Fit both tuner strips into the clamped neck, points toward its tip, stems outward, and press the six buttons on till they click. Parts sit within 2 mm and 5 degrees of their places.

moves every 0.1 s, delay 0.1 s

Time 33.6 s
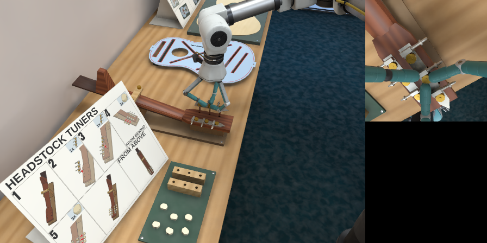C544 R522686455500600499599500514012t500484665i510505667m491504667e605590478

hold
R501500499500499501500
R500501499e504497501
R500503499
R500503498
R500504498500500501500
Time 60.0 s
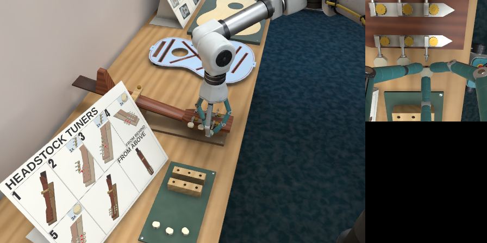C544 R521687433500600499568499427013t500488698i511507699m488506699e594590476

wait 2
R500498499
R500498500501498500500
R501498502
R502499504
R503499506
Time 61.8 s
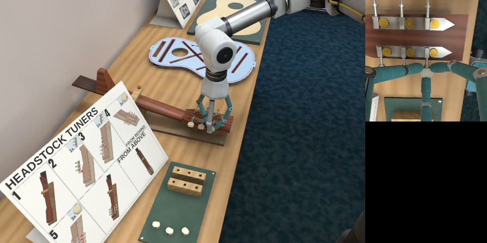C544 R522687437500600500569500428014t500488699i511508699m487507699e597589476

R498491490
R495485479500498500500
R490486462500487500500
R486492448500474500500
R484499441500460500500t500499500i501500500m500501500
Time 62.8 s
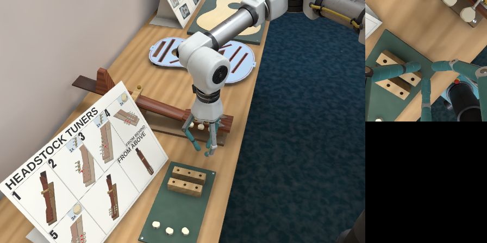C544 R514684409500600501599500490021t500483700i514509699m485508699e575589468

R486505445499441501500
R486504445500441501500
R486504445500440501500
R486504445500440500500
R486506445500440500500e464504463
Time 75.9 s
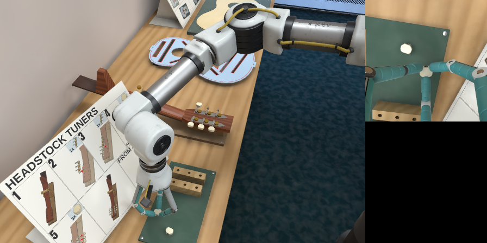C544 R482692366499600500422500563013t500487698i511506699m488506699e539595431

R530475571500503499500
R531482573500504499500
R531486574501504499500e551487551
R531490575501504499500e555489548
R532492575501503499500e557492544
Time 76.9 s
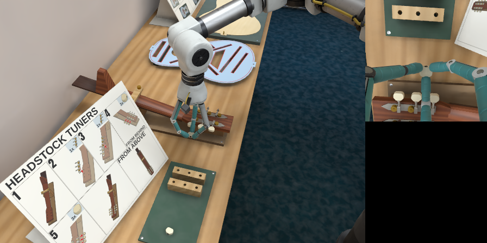C544 R506681427500600499429500570013t500487698i511506699m488506699e581585470

R531499576501503500500
R531500574501503500500e553500515
R530502571501503499500e547499511
R524508556
R516517535
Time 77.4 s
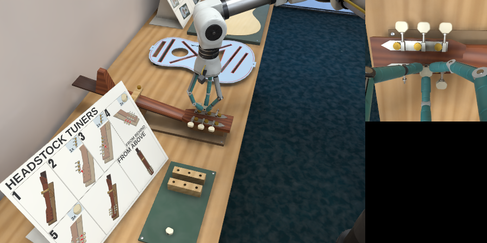C544 R519681457500600500432500573013t500487698i511506699m488506699e603585478

R508520515
R503515504
hold
hold
hold
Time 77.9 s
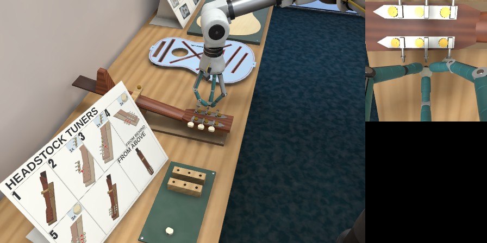C544 R523687467501600500432500574013t500487698i511506699m488506699e607587478

hold
R500498497500500502500
R500498496
R500498494500500502500
R499499493
R498499491500500501500
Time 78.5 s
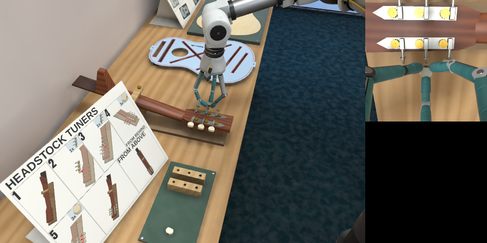C544 R522687466499600500432499574013t500487698i511506699m488506699e608587479

R498499491
R499498491
R499498491
hold
hold
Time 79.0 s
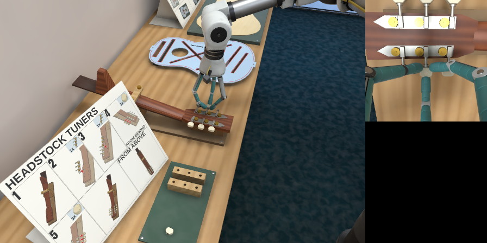C544 R522687463498600500432498574013t500488698i510506699m488507699e607588478

hold
Rt500507498i489494496m512493496
R500499497t500502500i496498499m504498499
R500499498t500499500i501500500m499500500
R500497498t500499500i501500500m499500500
R500488496t500498500i502501500m499500500
R498478490
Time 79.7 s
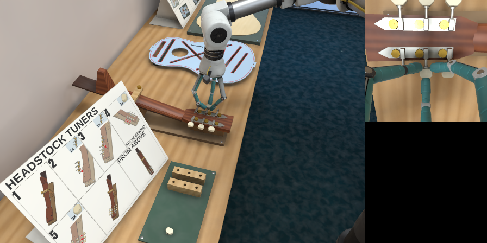C544 R521687463498600500432498574016t500487699i511507699m485508700e606588478

R493477472
R487483452500501500500m501500499
R482491437500502500500t500499500i502501500e465495492
R479496428500503499500t500498500
R479498425500504499500i502500500
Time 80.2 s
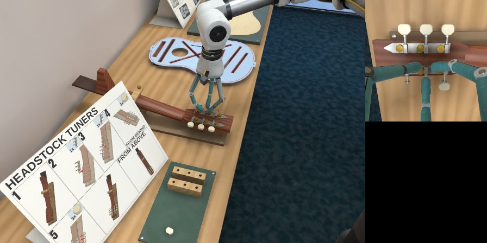C544 R518681451498600500433498574019t500485699i513508699m485508699e601585477

R479498424500504500500
R479499424500504500500
R479499424500504500500
R478500423499504500500e446501471
R478500423499504500500
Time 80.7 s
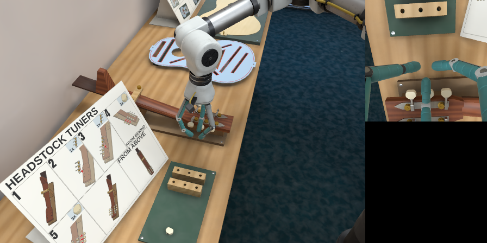C544 R509680421499600501437499578021t500483699i515508699m485508699e579585470

R478501423499504500500
R479502424500504500500
R479504424500504500500
R479506424500504500500
R479508424499504500500
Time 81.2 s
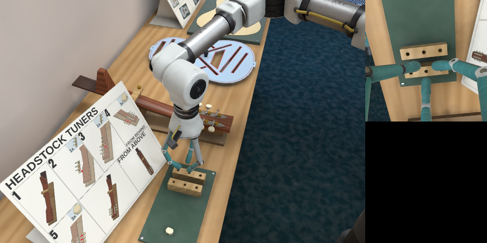C544 R499681390500600500442499581021t500483699i515508699m485508699e556586454

R479511425499504500500
R481518431e463514446
R484525440500503501500
R489530459
R495530477
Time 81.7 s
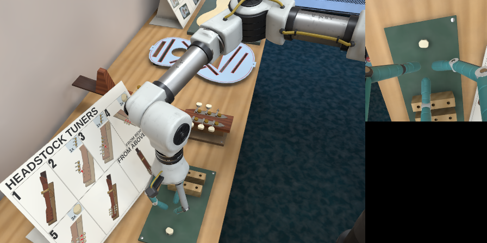C544 R490687362501600500446500584021t500483699i515508699m485508699e539592432

R498522492
hold
hold
R501500499
hold
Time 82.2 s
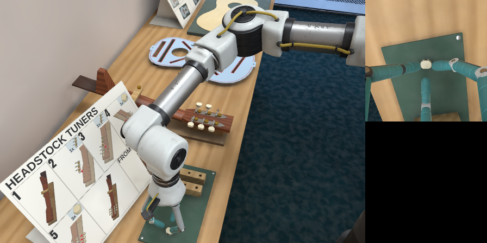C544 R489696356500600500447500585021t500483699i515508699m485508699e537597427

hold
R501509498
R501518498
R501523498
R500521499
R500514499
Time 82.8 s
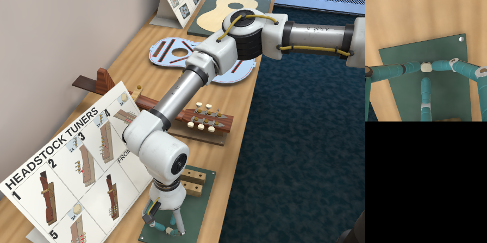C544 R489700356500600500447500585021t500483699i515508699m485508699e537599426

hold
hold
hold
hold
Rt500503500i496498500m504498500
hold
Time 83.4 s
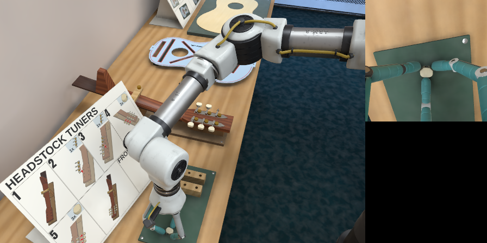C544 R489704356500600500447500585021t500483699i515508699m485508699e537601425

Rt500503500i496498500m504498500
R501500499t500499501i499500500m501500500
Rt500504499i494496498m506496498
Rt500509497i488493495m512493495
Rt500512495i484491493m516491493
hold
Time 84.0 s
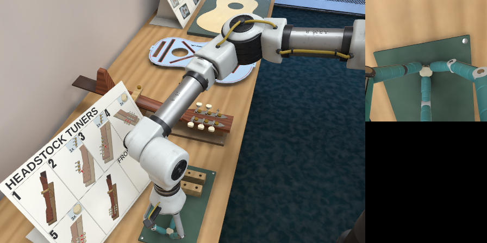C544 R489704356500600500447500585014t500486699i512506699m488507699e537601425

R500493499t500510497
R501481499
R503467507500499500500
R509457521
R516455540500498499500
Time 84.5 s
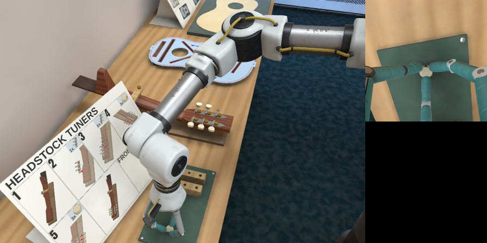C544 R489700356499600500447500585013t500487699i511506699m489506699e537599427

R522459555500498499500
R527468567500497499500
R529476572500496500500
R531482575500496499500
R530486576501496499500e555487552
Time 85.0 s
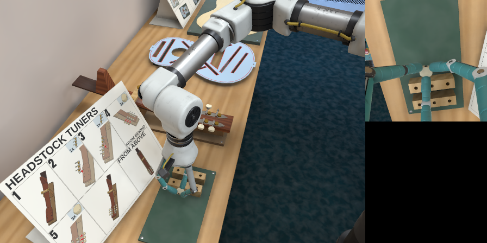C544 R497685378499600499444500583013t500487699i511506699m489506699e550589447

R531490576501496499500e559490548
R531492576501496499500i485493494e563492545
R531494576500496499500e566495541
R531496577500496499500e567497536
R531497577500496499500e565497530
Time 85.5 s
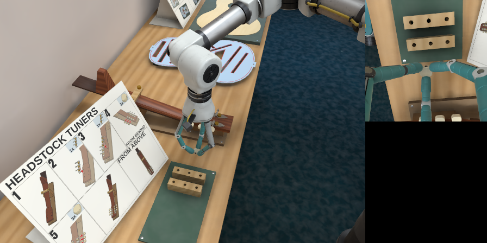C544 R510681410500600500439500579013t500487699i511506699m489506699e574585467

R530498577501496500500
R530498577501496500500
R531499577501496500500
R530500576501496499500
R529502573
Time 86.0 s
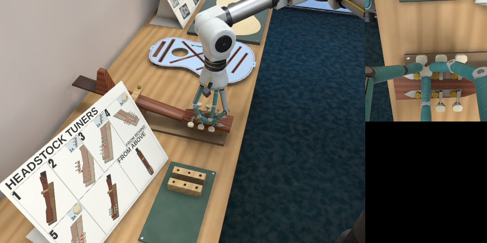C544 R522680442500600499435500576013t500487699i511506699m489506699e601585477

R524508558
R516517535501499500500e520505502
R508520515e508503501
R503515504e502504500
Re500502500
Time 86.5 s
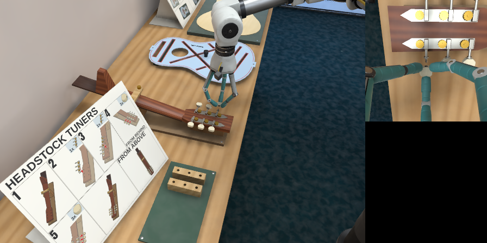C544 R531685464500600500432501574013t500487699i511506699m489506699e614586479

hold
hold
hold
R500498497
R499498496499500501500
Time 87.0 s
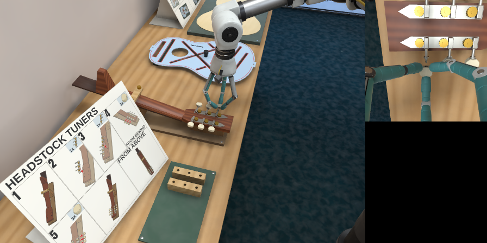C544 R531687464500600500432500574013t500487699i511506699m489506699e614587479

R499498495
R499498493i484494494
R498498492
R498498491
R498498491
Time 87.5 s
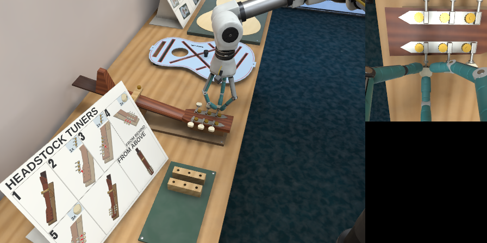C544 R530687462499600499432500574013t500487699i511507699m489506699e614587479

R498499492
R499499494
Rt500509497i486492494m516492494
hold
hold
Rt500504498i493496497m508496497
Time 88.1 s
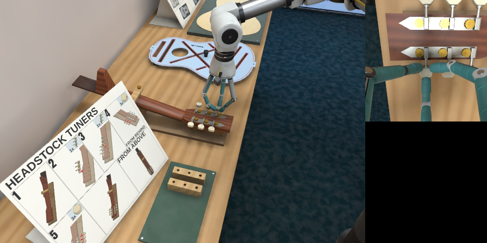C544 R530687460500600500432500574013t500488698i510507699m488507699e613587479

R500498497t500501500i500501500m500499500
R500498498t500499500i501501500m499500500
R500496499t500498500i502501500m499501500
R501487500t500498500i502501500m499501500
R501474500t500497500i503501500
R502458502t500491501i508504501m494504500
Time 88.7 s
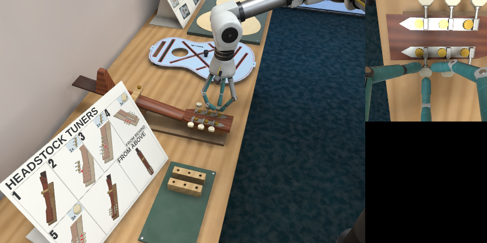C544 R530685460499600499432500574019t500485698i512509699m485509699e613587479

R503445504t500486501i513506501m489506500
R503437506t500487501i512506501m489506500
R503434506t500492500i508504500
R503439505e510485500
R503449504e506485499
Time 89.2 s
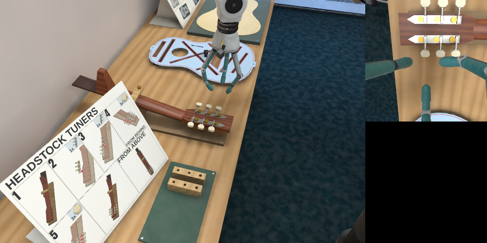C544 R530663463499600499432500574049t500469699i527515700m473515700e618582479

R502466503
R502482501
hold
hold
hold
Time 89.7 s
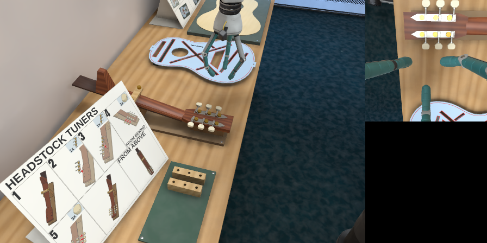C544 R531652464499600499432500574050t500469699i527516700m473516700e619578479

hold
hold
hold
hold
hold
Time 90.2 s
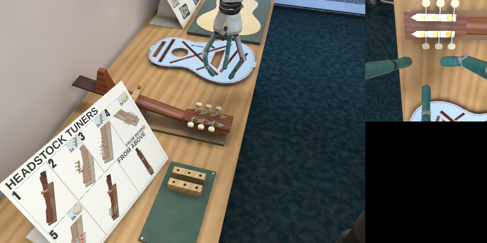C544 R531652464499600499432500574050t500469699i527516700m473516700e619577479

hold
hold
hold
hold
hold
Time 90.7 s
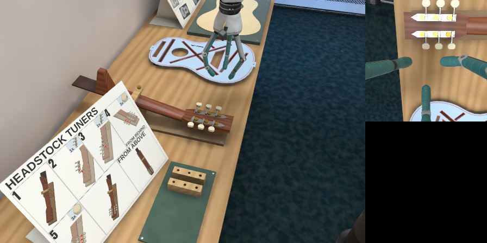C544 R531652464499600499432500574050t500469699i527516700m473516700e619577479

done
